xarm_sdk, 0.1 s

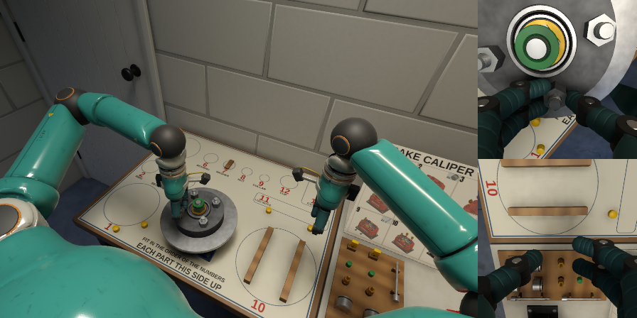R 420 -265 212, -1 0 -100, 100 3 -1, 28, tips 0 -23 145, 12 22 147, -12 22 146. L 353 71 130, 0 0 -100, -88 -48 0, 13, tips 0 15 145, 12 -14 146, -12 -16 146. Base. Camera 21 -227 710, 68 28 -67, 42 -91 5
right.set_servo_cartesian([420.3, -265.0, 211.8, -179.2, 0.1, 91.4])
right.set_gripper_position(186)
right.move_thumb(0.0, -22.7, 145.2)
right.move_index(11.5, 22.1, 146.9)
right.move_middle(-11.5, 21.8, 146.2)
left.set_servo_cartesian([352.6, 70.8, 130.2, -179.7, 0.0, -61.1])
left.set_gripper_position(86)
left.move_thumb(0.0, 14.9, 145.0)
left.move_index(11.5, -14.0, 146.1)
left.move_middle(-11.5, -15.9, 146.4)
base.move(0.0, 0.0, 0.0)

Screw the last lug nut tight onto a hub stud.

right.set_servo_cartesian([420.2, -264.9, 212.0, -179.2, 0.1, 91.5])
right.move_thumb(0.0, -22.8, 145.2)
right.move_index(11.5, 22.2, 146.8)
right.move_middle(-11.5, 21.2, 146.1)
left.set_servo_cartesian([352.1, 71.7, 130.6, -179.8, 0.0, -82.8])
left.set_gripper_position(3)
left.move_thumb(0.0, 10.9, 142.9)
left.move_index(11.5, -11.5, 145.1)
left.move_middle(-11.5, -11.5, 144.4)
base.move(0.2, 0.1, 0.0)
